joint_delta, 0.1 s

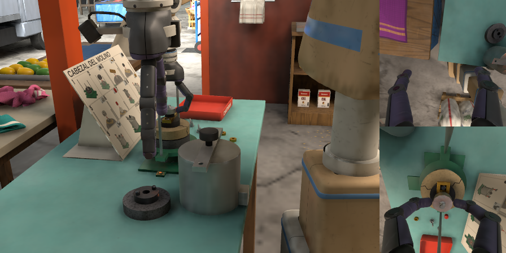R joints 86 27 -104 79 -73 -1 151, 432 -255 139, 0 0 -100, 99 -15 0, 38, tips 0 -28 130, 0 27 130. L joints 121 44 -114 101 -84 21 -126, 392 339 328, 0 0 -100, 0 -100 0, 126, tips 0 75 146, 0 -74 147. Torso joints 600. Base. Camera 323 855 522, 4 -93 -36, -100 -4 -3

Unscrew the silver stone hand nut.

R500499499499501500496498t500503500i500498500 B500500500
